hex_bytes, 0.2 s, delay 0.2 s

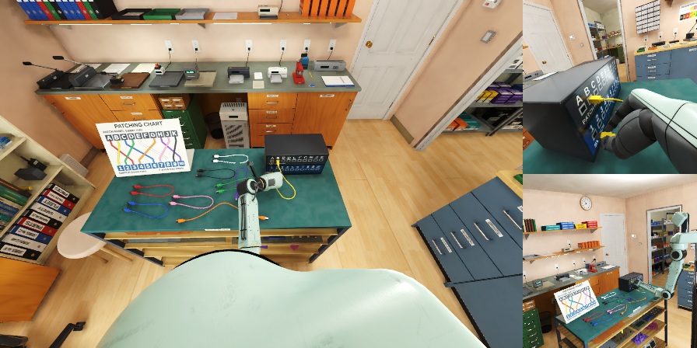R 59 754 587, -2 68 73, 100 1 3, 0, tips 18 43 148, 21 70 151, 8 54 76, -14 52 67. Base. Head -31 52. Camera 1676, 0 79 62, 100 0 0

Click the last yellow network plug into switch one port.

8007FF7D3800800800FFF8008008008027F28028008008158007F3814800800800800800
